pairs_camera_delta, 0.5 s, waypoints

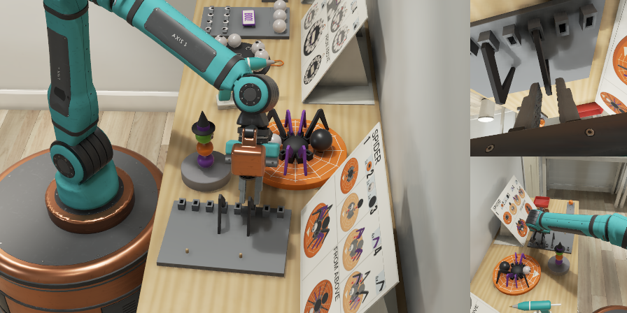R 32 89 1666, -6 99 12, 99 7 -12, 20. Camera 2042, -3 -76 -65

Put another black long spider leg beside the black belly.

position x=+0 y=+9 z=+4 rotation rx=+0.0 ry=-0.1 rz=-0.2
